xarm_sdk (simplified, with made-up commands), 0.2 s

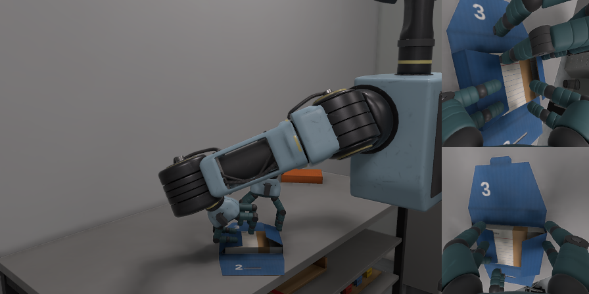R 457 -30 46, 9 14 -99, -72 -67 -16, 92, tips 19 -54 131, 19 54 131, -19 55 131, -19 -54 131. L 440 49 37, -22 -60 -76, -72 -43 55, 36, tips 19 26 110, 19 -26 111, -19 -24 110, -19 26 111. Base. Camera -268 865 496, 68 -70 -20, -72 -70 -1
right.set_servo_cartesian([456.6, -29.7, 46.5, -170.6, 2.4, -46.6])
right.set_gripper_position(702)
right.move_thumb(18.5, -54.4, 131.2)
right.move_index(18.6, 54.1, 131.2)
right.move_middle(-18.6, 54.8, 130.7)
right.move_ring(-18.6, -54.1, 131.0)
left.set_servo_cartesian([440.1, 49.3, 37.4, 144.3, -19.8, -45.7])
left.set_gripper_position(277)
left.move_thumb(18.6, 26.2, 110.5)
left.move_index(18.6, -26.5, 110.8)
left.move_middle(-18.6, -24.3, 109.7)
left.move_ring(-18.6, 25.9, 110.5)
base.move(0.0, 0.0, 0.0)

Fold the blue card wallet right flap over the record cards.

right.set_servo_cartesian([456.5, -29.0, 43.0, -170.2, 2.3, -46.6])
right.set_gripper_position(701)
right.move_index(18.6, 54.0, 131.3)
right.move_middle(-18.6, 50.7, 132.7)
right.move_ring(-18.6, -54.1, 131.5)
left.set_servo_cartesian([439.8, 49.0, 33.5, 143.7, -20.0, -45.5])
left.set_gripper_position(278)
left.move_thumb(18.6, 26.1, 110.3)
left.move_index(18.6, -25.8, 110.1)
left.move_middle(-18.6, -37.4, 115.8)
left.move_ring(-18.6, 26.2, 110.6)
